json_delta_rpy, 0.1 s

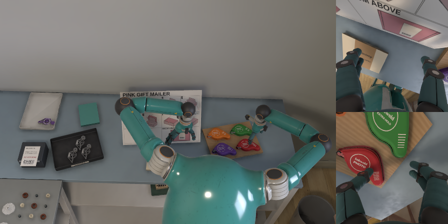R 493 -187 48, 8 -5 -100, 89 -44 10, 81, tips 0 -51 144, 12 47 147, -12 47 147. L 346 197 81, -12 7 -99, 51 -85 -12, 126, tips 0 75 145, 12 -74 147, -12 -74 147. Base. Camera -694 83 1652, 61 11 -79, 22 -98 3

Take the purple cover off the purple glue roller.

{"right": {"position": {"x": 0.3, "y": -0.2, "z": -2.9}, "grip": 0.62}}
